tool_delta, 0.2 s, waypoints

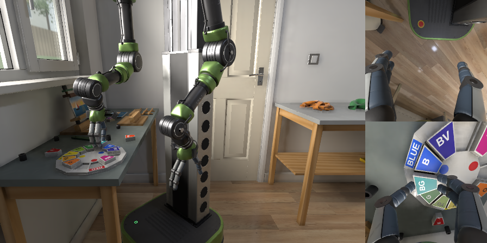R -351 304 795, -1 100 -9, 1 -9 -100, 42, tips 0 -29 145, 12 30 147, -12 29 146. L 17 423 705, 0 100 0, 74 0 68, 126, tips 0 75 145, 12 -74 147, -12 -74 147. Base. Camera 1089, 0 26 96, 100 1 0

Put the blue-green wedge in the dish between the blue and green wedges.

R500499513501500500486t500508499i500494499m500493499 L500500500 B500500500
